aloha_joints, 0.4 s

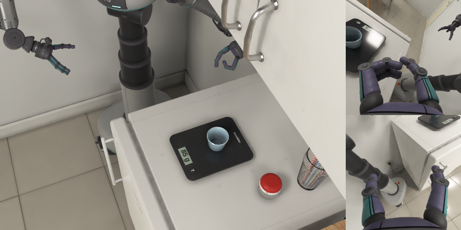R joints 118 26 29 91 19 -60 -29, 316 -55 140, -34 80 -50, 94 34 -10, 83, tips 0 -50 96, 8 49 97, -8 49 97. L joints -29 44 -105 106 -66 -99 65, 199 397 191, 67 -58 -47, -43 -81 39, 0, tips 0 0 96, 8 -7 71, -8 -7 71. Torso joints 353. Camera 1014 596 1109, -53 -22 -82, -39 92 0
[-0.499, 0.772, -1.828, 1.849, -1.159, -1.729, 1.143, 0.00, 0.000, 0.000, 0.096, 0.008, -0.007, 0.071, -0.008, -0.007, 0.071, 2.053, 0.459, 0.509, 1.593, 0.325, -1.046, -0.498, 1.00, 0.000, -0.050, 0.096, 0.008, 0.049, 0.097, -0.008, 0.049, 0.097, 0.353]

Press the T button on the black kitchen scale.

[-0.499, 0.782, -1.818, 1.850, -1.151, -1.733, 1.155, 0.00, 0.000, -0.001, 0.096, 0.008, -0.007, 0.071, -0.008, -0.007, 0.071, 2.064, 0.463, 0.513, 1.598, 0.321, -1.048, -0.487, 1.00, 0.000, -0.050, 0.096, 0.008, 0.049, 0.097, -0.008, 0.049, 0.097, 0.311]
